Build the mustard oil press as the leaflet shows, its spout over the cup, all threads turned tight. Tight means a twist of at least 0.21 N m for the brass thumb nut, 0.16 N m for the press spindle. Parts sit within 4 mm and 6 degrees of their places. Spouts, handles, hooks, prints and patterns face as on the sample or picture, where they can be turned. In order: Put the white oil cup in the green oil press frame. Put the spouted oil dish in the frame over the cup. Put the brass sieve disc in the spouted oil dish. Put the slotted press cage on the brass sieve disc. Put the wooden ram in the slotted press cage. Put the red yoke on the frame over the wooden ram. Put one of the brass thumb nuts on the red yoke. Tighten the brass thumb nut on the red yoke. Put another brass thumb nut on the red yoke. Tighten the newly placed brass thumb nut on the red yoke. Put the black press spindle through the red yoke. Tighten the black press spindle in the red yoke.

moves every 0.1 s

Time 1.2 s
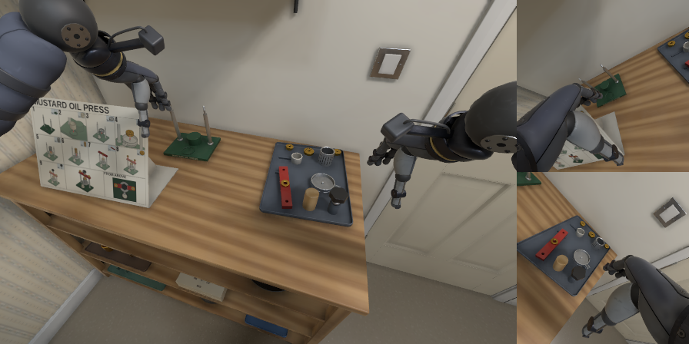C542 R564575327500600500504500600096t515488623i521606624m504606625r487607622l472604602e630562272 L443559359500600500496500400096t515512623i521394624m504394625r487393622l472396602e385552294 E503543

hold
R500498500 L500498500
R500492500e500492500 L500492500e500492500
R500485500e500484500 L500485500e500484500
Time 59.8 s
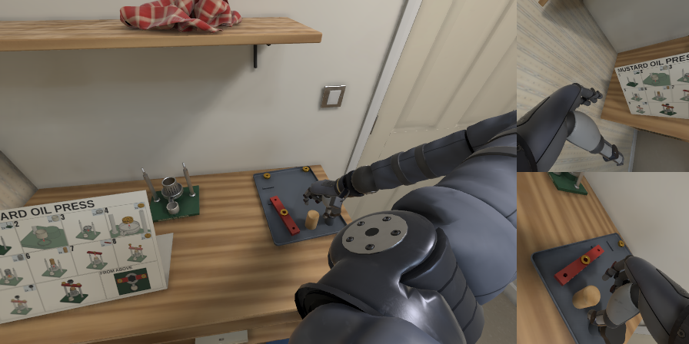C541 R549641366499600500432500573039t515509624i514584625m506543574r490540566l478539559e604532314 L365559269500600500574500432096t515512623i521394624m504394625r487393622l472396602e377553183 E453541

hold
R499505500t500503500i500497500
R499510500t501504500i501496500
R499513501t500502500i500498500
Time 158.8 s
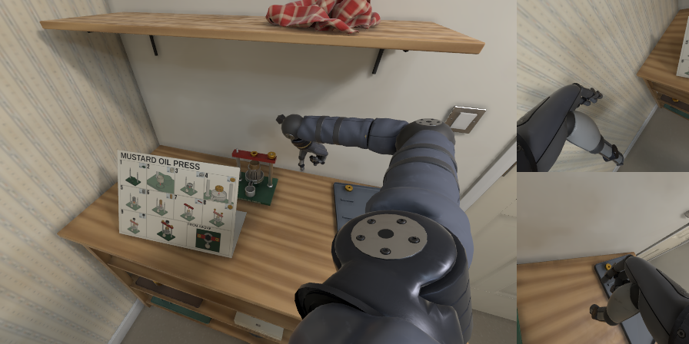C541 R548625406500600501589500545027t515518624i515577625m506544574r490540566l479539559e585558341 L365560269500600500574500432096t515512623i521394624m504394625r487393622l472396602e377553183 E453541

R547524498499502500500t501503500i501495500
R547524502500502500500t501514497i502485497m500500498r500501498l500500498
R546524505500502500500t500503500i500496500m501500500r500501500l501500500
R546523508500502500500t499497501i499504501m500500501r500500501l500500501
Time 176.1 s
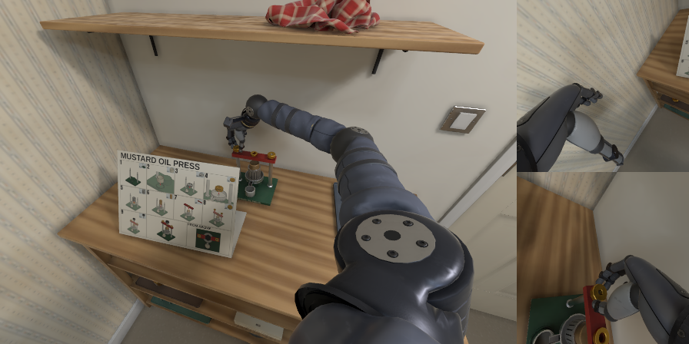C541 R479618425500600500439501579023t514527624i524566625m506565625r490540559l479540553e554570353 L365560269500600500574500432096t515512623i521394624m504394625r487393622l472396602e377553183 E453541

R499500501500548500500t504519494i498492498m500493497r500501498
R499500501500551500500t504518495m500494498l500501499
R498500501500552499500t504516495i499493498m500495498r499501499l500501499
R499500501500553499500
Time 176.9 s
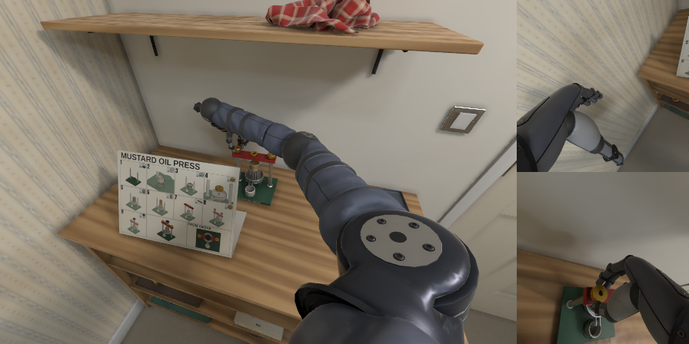C540 R479618425499600500571500571024t513526624i523565625m506565625r490543556l478541551e523573354 L365560269500600500574500432096t515512623i521394624m504394625r487393622l472396602e377553184 E453541

R499499501500519499500t507526492
Rm500491496
hold
Rt508524492i499490497
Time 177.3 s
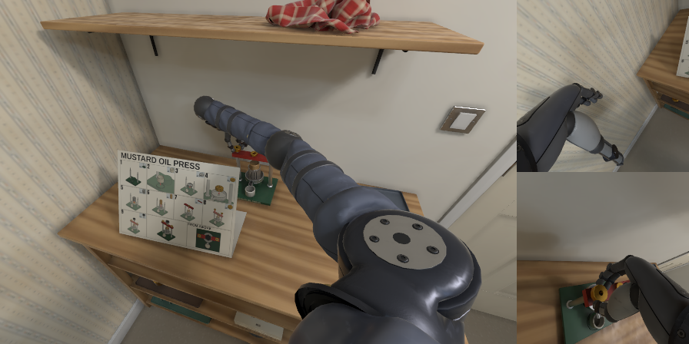C540 R479618425500600501581499558023t513527624i523565625m506565625r490543556l478541551e516572353 L365560269500600500574500432096t515512623i521394624m504394625r487393622l472396602e377553184 E453541

R500501501500500500500t508523493i499491498m499492497
hold
hold
hold
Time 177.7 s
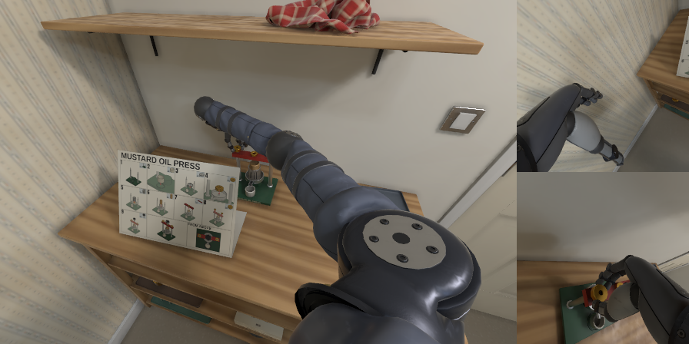C540 R479618425500600501581499558023t514527624i524566625m505565625r490543556l478541551e517572353 L365560269500600500574500432096t515512623i521394624m504394625r487393622l472396602e377553184 E453541

R500500502499499500500t504514496i499494498m500495498
R499499502498498500500t501502500i500499500m500499500
R499500502498494500500t500499500i500501500m500501500
R499500501499488500500t500498500i500503500m500503500
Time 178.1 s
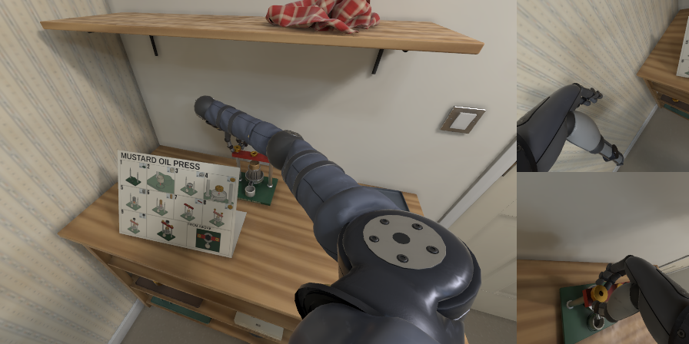C541 R479618425500600500579500562026t513525625i524566625m505566625r490543556l478541551e517572353 L365560269500600500574500432096t515512623i521394624m504394625r487393622l472396602e377553183 E453541

R500500500499471500500t501497500i500504500m500503500
R501500500499455500500t501495500i500506500m500505500r500499501l500499501
R502500499499447500500t501496500m501505500r500499502l501498503
R502500499499445501500m501503500r500498506l501498505e556497499
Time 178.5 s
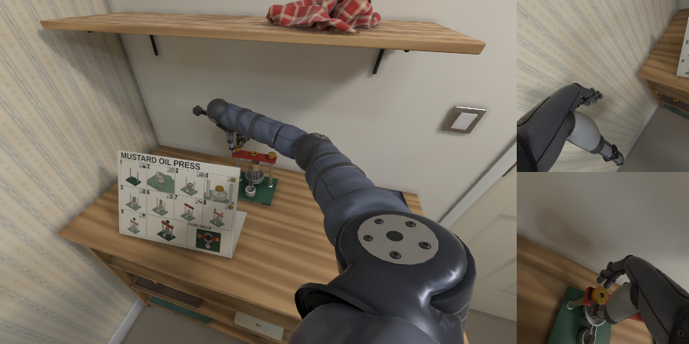C541 R479618425501600500533500594036t514521625i524572625m505572625r490542557l478540552e537574355 L365560269500600500574500432096t515512623i521394624m504394625r487393622l472396602e377553183 E453541

R501500499499445501500t501500500r500499504
R500500499500446500500
R499501499500450500500r500500502l500500502e526492497
R500500500500455501500
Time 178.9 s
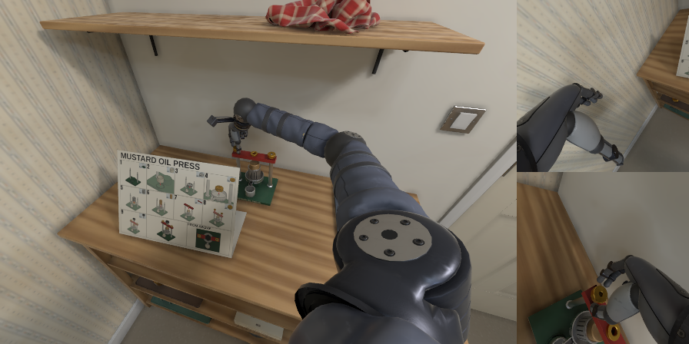C541 R479618425501600500458500591037t515520625i524573625m506573625r490541562l479539556e553572353 L365560269500600500574500432096t515512623i521394624m504394625r487393622l472396602e377553183 E453541

R501499501499458501500r500500502l500500502
R501500501499459501500r500500502l500500502
R500500501500460501500r500500502
R500500500500462501500r500500502
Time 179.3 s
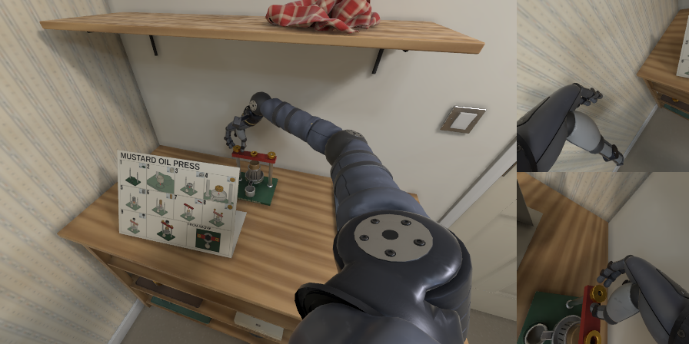C541 R479618425500600500418500557037t515521625i524573625m506573625r490541564l478539559e551572354 L365560269500600500574500432096t515512623i521394624m504394625r487393622l472396602e377553183 E453541

R500500500500465500500
R500500500500467500500r500499501
R499500499501472500500
R499499499501484500500
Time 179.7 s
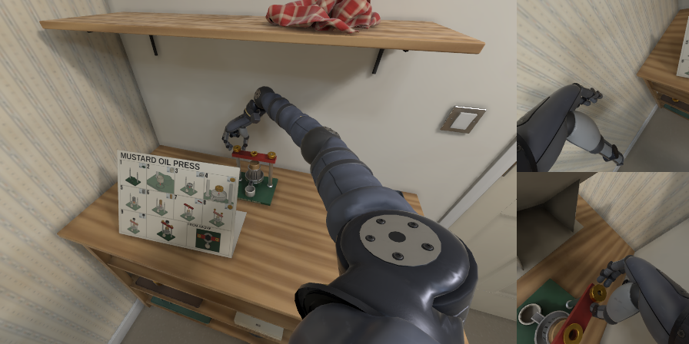C541 R479618425499600500400500507037t515521625i524573625m506573625r490540566l478539559e536570355 L365560269500600500574500432096t515512623i521394624m504394625r487393622l472396602e377553183 E453541

hold
R502500500
hold
hold
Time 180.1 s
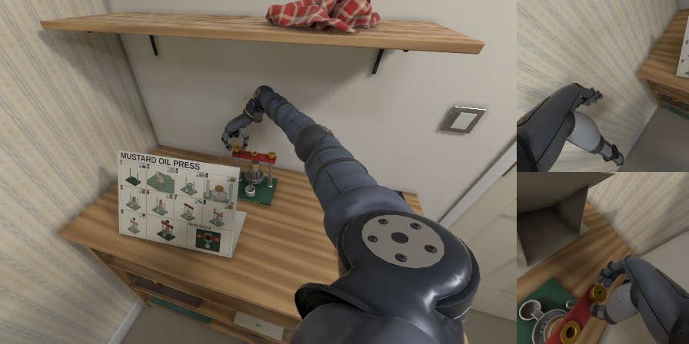C541 R479618425500600500400500502037t515521625i524573625m506573625r490540566l478539559e533569356 L365560269500600500574500432096t515512623i521394624m504394625r487393622l472396602e377553183 E453541

hold
Rt500503500i500497500m500498500
R500500500500501500500t500506500i500495500m500495500
Ri500495500
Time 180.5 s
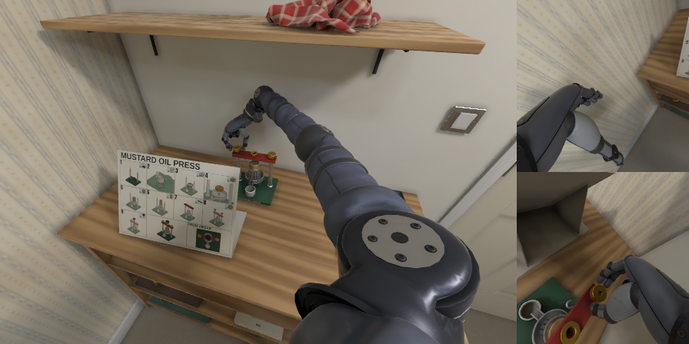C541 R479618425500600500400500503034t515522625i524571625m506572625r490540566l478539559e534569356 L365560269500600500574500432096t515512623i521394624m504394625r487393622l472396602e377553183 E453541

R500499500500501500500t500502500i500495500m500495500
R500499500500502500500i500499500m501500500
R500500500500505500500t501511498i499496499m500497499r500500499l501500499
R500500500500513500500t502521494i499492497m500493497r500500497l501500497
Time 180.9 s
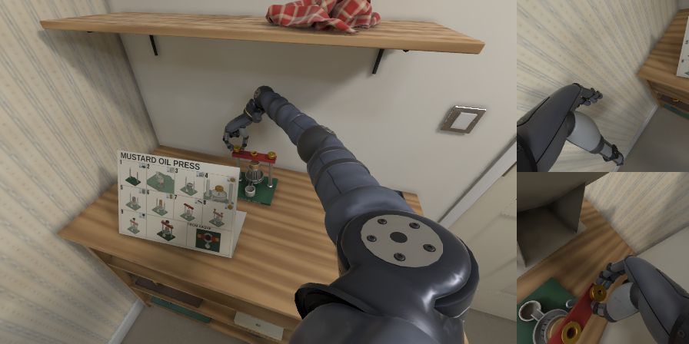C541 R479618425500600500400500505028t515524625i524567626m506567625r490540566l478539559e536570355 L365560269500600500574500432096t515512623i521394624m504394625r487393622l472396602e377553183 E453541

R500500500500521500500t502526491i498488496m499490495
R499499500500530500500m500491497r500500497l501500497e536502496
R499499500500537500500t503525492i498487497m500490497r500500497l501501498
R499499499500541501500r500500497l500501498
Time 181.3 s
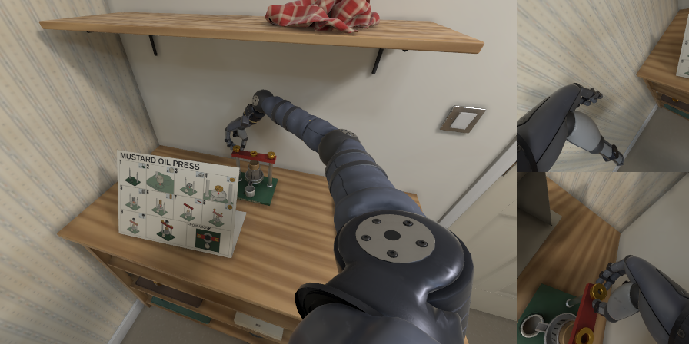C541 R479618425501600500411501546023t514528624i524566625m506565624r490540562l479539555e549571354 L365559269500600500574500432096t515512623i521394624m504394625r487393622l472396602e377553183 E453541

R498499499500542501500t503517495i499490498m500494498r500500497l500500498
R498500500500542500500t504519494i498490497r500500497l500500498
R498500500500544500500m500493497l500501498
R498500500500547500500t505520494i498491497r500501498
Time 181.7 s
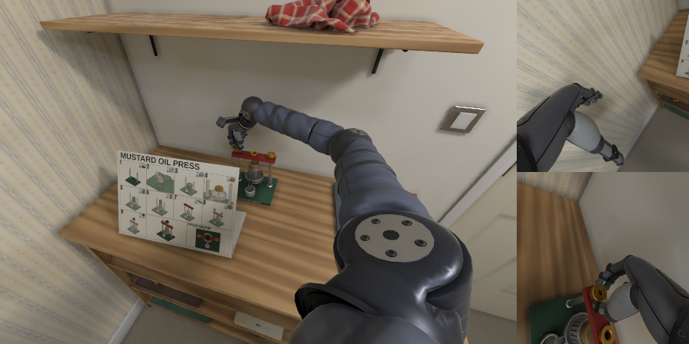C541 R479618425500600500454500589023t513527624i524566625m506565624r491540558l479540553e553571353 L365559269500600500574500432096t515512623i521394624m504394625r487393622l472396602e377553183 E453541

R498500501500549500500t506520494l500501499
R498500501500551500500t506521494l500501499
R498499501499553499500t506523493i498490497r499501499
R498499501499553499500t506524492m499492497
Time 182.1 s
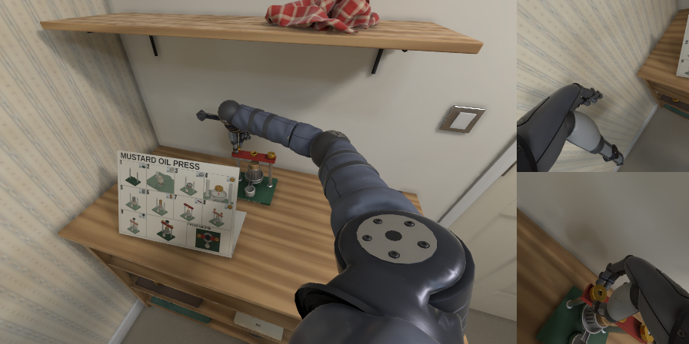C540 R479618425499600500515500599023t513526624i524565625m506564624r491541557l478541551e540573355 L365559269500600500574500432096t515512623i521394624m504394625r487393622l472396602e377553184 E453541

R498500501500551499500r499501499
R498499501500549499500t507524492r500502499
R498499501500537499500
R498499501500518499500t508525492
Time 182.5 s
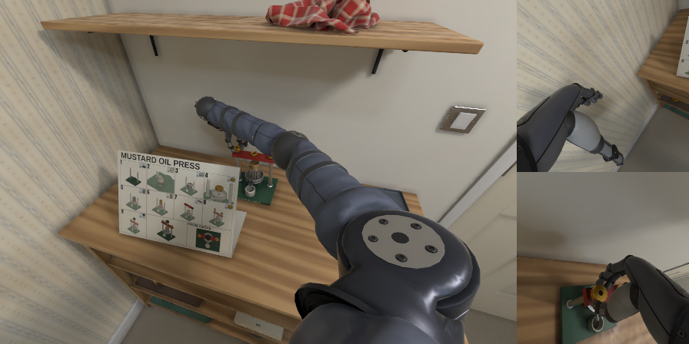C540 R479618425500600500579500562023t512527624i523565625m505565624r490543556l478542551e518572354 L365560269500600500574500432096t515512623i521394624m504394625r487393622l472396602e377553184 E453541

R499499501
hold
R500501501500500500500
Rt509524493i499489497
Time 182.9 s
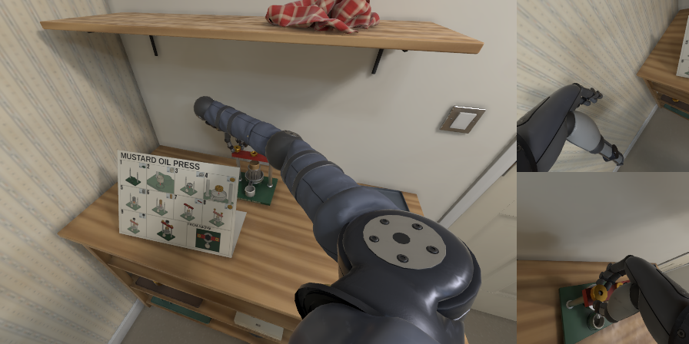C540 R479618425500600501581499558023t513527624i523566625m505565624r490543556l478542551e516572353 L365559269500600500574500432096t515512623i521394624m504394625r487393622l472396602e377553184 E453541

hold
hold
hold
R499500502499499500500t504513496i499494498m500495498
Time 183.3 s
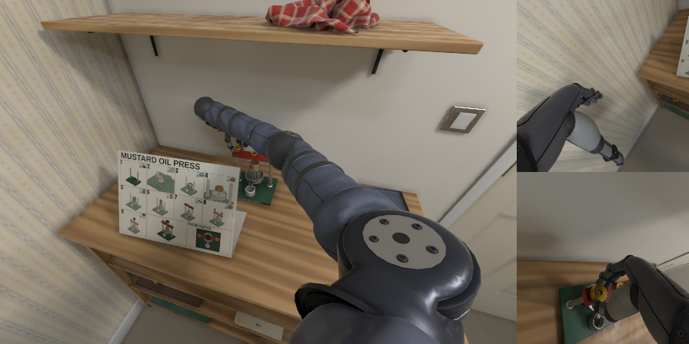C540 R479618425501600501581499558023t514527624i524566625m505565624r490543556l478542551e517572353 L365559269500600500574500432096t515512623i521394624m504394625r487393622l472396602e377553184 E453541

R499499502498498501500t500501500i500499500m500499500
R498500502499494501500t500499500i500501500m500501500
R498500502499488500500t500498500i500503500m500503500
R500500501499472500500t501498500i500504500m500504500
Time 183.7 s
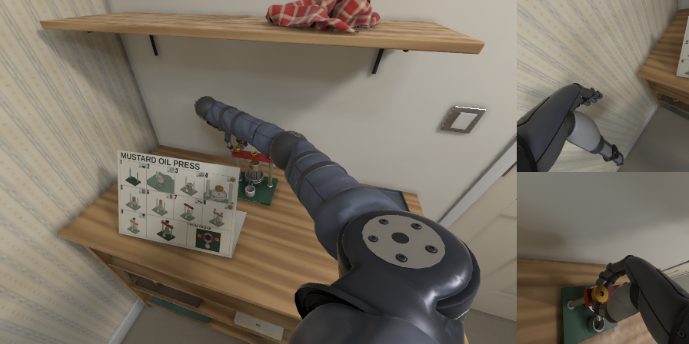C541 R479618425500600501577500564027t513525624i524567625m505566625r490543556l478542551e520572354 L365560269500600500574500432096t515512623i521394624m504394625r487393622l472396602e377553183 E453541

R500500500499456500500t502495500i500505500m500506500r500499502l500499501
R502500499499447500500t502496500i500504500m501505500r500497503
R502500499499445500500t501498500m501503500r500498506l500498505e555497499
R501500499499446501500r500499504l500499504
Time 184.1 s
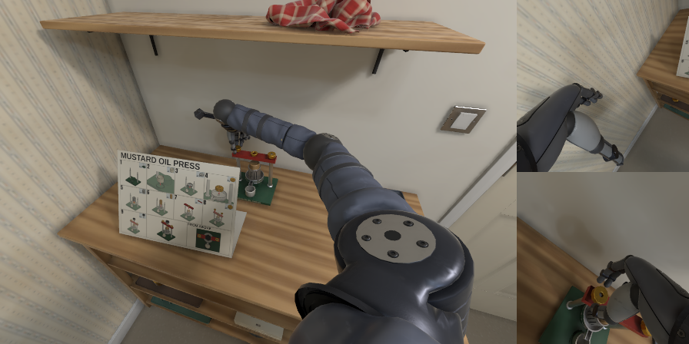C541 R479618425500600500524500597037t515520624i524572625m506573625r490541558l478541552e542574354 L365560269500600500574500432096t515512623i521394624m504394625r487393622l472396602e377553183 E453541

R500500499499447501500r500500503
R500500499500450501500r500500502l501500502e528492497
R500499500500454501500r500500502
R501499501500456501500r500500502
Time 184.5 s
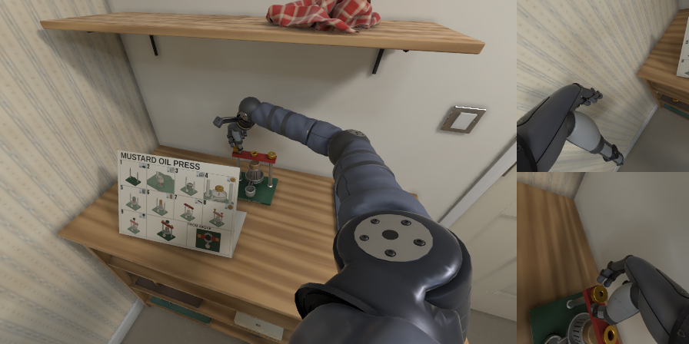C541 R479618425501600500445501584038t515520624i524573625m506573625r490540563l479539557e554571353 L365560269500600500574500432096t515512623i521394624m504394625r487393622l472396602e377553183 E453541

R501500501500457501500r500500502l500500502
R500500500500459501500r500500502
R500500500500462500500l500500502
R500500500500464500500r500500501
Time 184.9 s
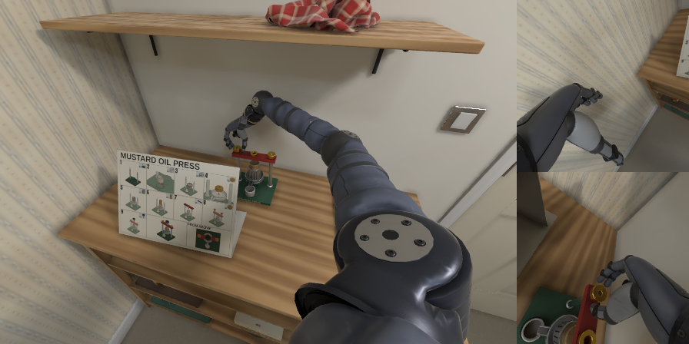C541 R479618425500600500408500538038t515520624i524573625m506573625r490540566l478539559e548572354 L365560269500600500574500432096t515512623i521394624m504394625r487393622l472396602e377553183 E453541

R499500500500466500500
R499500499500475500500
hold
hold
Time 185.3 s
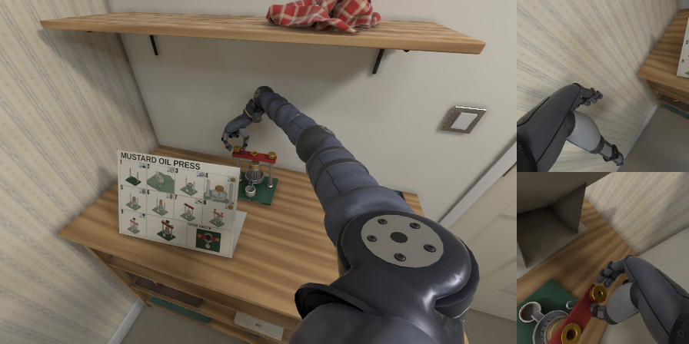C541 R479618425500600499400500504038t515520624i524573625m506573625r490540566l478539560e535570356 L365560269500600500574500432096t515512623i521394624m504394625r487393622l472396602e378553183 E453541

hold
R501499500500500500500
hold
R499500500t500506500i500495500m500496500
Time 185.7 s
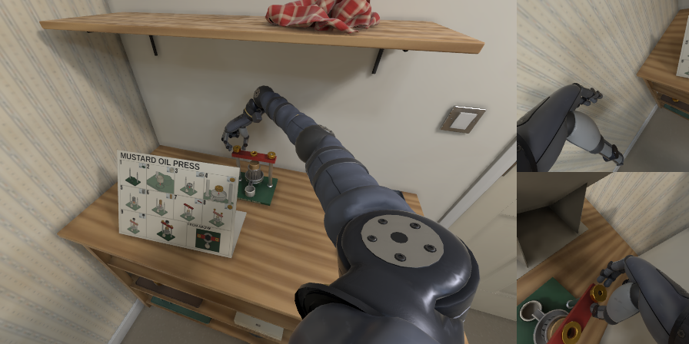C541 R479618425500600499400500504038t515520624i524573625m506573625r490540566l478539560e534570356 L365560269500600500574500432096t515512623i521394624m504394625r487393622l472396602e377553183 E453541

hold
R501500500501501500500t500505500i500495500m500496500
Rt500499500i500495500m500496501
R500500500500501500500m500496500
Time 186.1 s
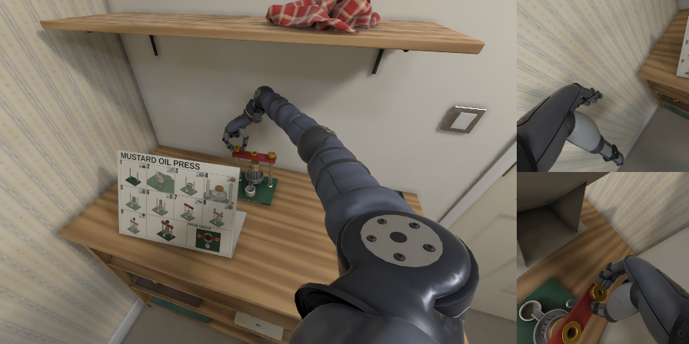C541 R479618425500600500400500505029t515524625i524567626m506568625r490540566l478539560e535570356 L365560269500600500574500432096t515512623i521394624m504394625r487393622l472396602e377553183 E453541

R499500500500503500500t500503500i500499500m501500500
R500500500500507500500t501511498i499496499m500498499r500500498l500500499
R501500500500514500500t501515497i499495499m500497499r500500497l501500497
R501500500500522500500
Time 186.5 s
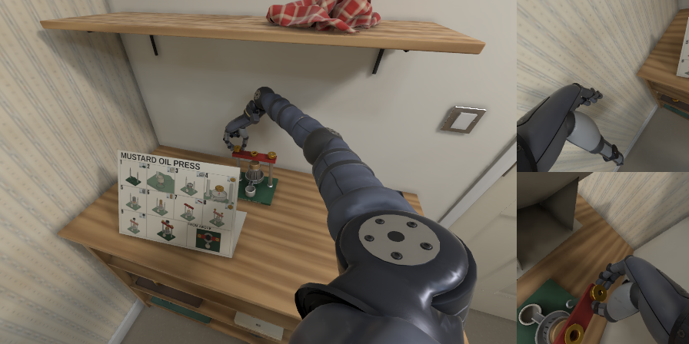C541 R479618425500600500401500513026t514525625i524566625m506566625r490540565l478539559e541572355 L365560269500600500574500432096t515512623i521394624m504394625r487393622l472396602e377553183 E453541

R500500500500532500500t502515497i499492498m500495499r500500497l501501497e535501496
R499500501500538500500t503517496i498490497m500494498r500500497
R499500500500541500500t503518495i498489497r500500497l500500498
R499500500500541501500i498491497r500500497l500500498e512503497
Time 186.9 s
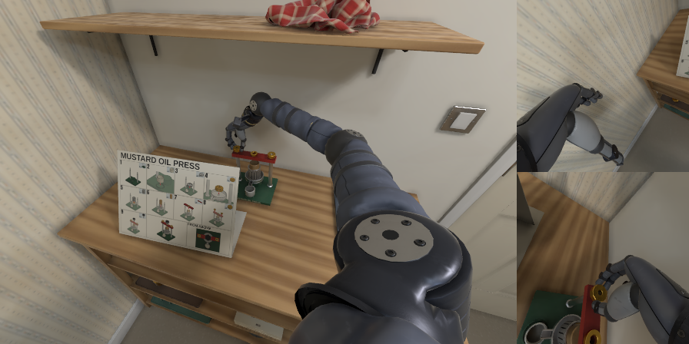C541 R479618425501600500422501563024t514526625i524565625m506565625r490540561l479540555e553571354 L365560269500600500574500432096t515512623i521394624m504394625r487393622l472396602e377553183 E453541

R499500500500542501500l500500498e501512497
R499500500500546500500i499490497r500501497l500501498
R499500501500549500500
R499500501500551500500
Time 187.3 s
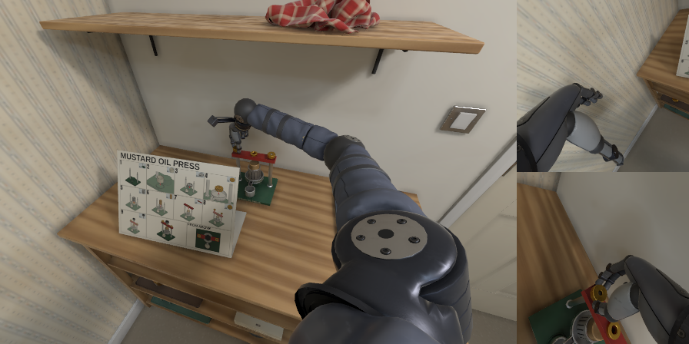C541 R479618425500600500467500594024t513526624i524565625m506565625r490541558l479541553e550575353 L365560269500600500574500432096t515512623i521394624m504394625r487393622l472396602e377553183 E453541

R499500501500552500500t505518495i498491498r499501499l500501498
R499500501499552500500
R499500501499552499500e445495502
R499500501499551499500t506517495i498493497r500501499
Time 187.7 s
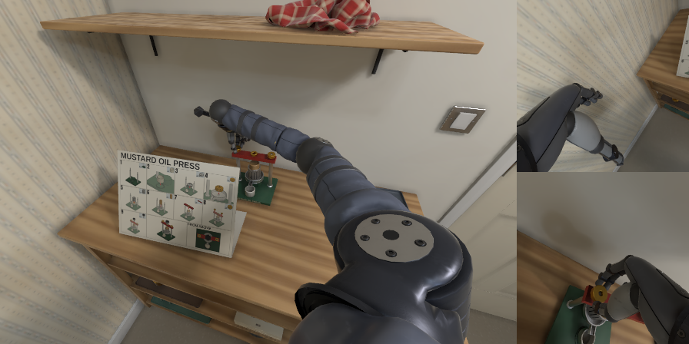C540 R479618425499600500539500592024t512526624i524564626m506565625r490542557l478542551e532576354 L365560269500600500574500432096t515512623i521394624m504394625r487393622l472396602e377553184 E453541

R499500500500547499500t507516496i499493498m500496498
R499500500500530499500i499494498r500501499
R499500500499512499500t507520495i499492498m500494498
Rt507521494i498490497
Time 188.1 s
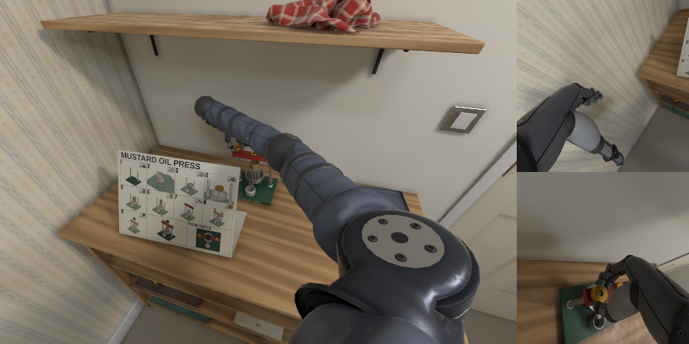C540 R479618425500600501581499559024t513526624i524565625m506565625r490543556l478542551e516573353 L365559269500600500574500432096t515512623i521394624m504394625r487393622l472396602e377553184 E453541

Rm499492497
R500501501500500500500t508520494
hold
hold
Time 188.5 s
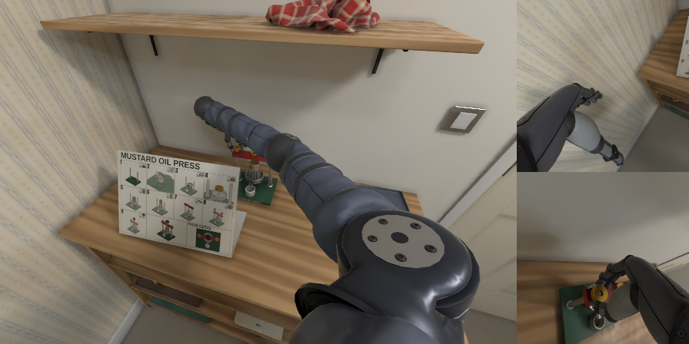C540 R479618425500600501581499558023t513526624i523565625m505565624r490543556l478542551e516573353 L365559269500600500574500432096t515512623i521394624m504394625r487393622l472396602e377553184 E453541

hold
R499500501499499500500t506517495i499491497m501495498
R499500501499498500500t502507499i500496499m500498499
R499500501499494501500t500499500i500501500m500501500
